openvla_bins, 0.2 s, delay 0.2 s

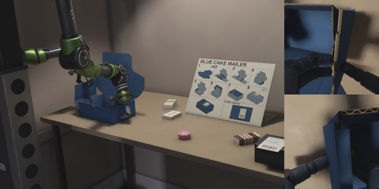R -113 121 1943, -16 93 32, -73 -33 60, 4, tips 0 -11 128, 12 10 129, -12 10 129. L -295 -37 2102, 34 92 19, -68 10 72, 12, tips 0 24 128, 12 -5 129, -12 -5 129. Base. Camera 1423, -7 -96 -26

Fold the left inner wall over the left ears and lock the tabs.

128 128 128 128 128 128 0 128 128 128 128 128 128 128 128 128 130 129 126 128 128 129 0 128 128 128 128 129 128 128 129 128 128 128 128
